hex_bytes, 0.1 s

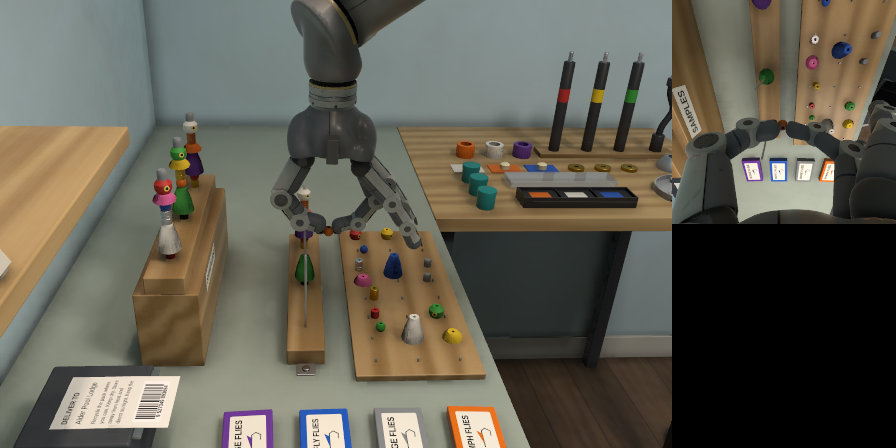R 1 408 782, 0 100 0, 100 0 1, 7, tips 0 -18 158, 30 112 167, 0 12 160, -30 111 167. Camera 538, 1 45 89, 100 -2 0

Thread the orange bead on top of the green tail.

8A17907D37F97FF7DCFFF800800800800800800800800800800800800
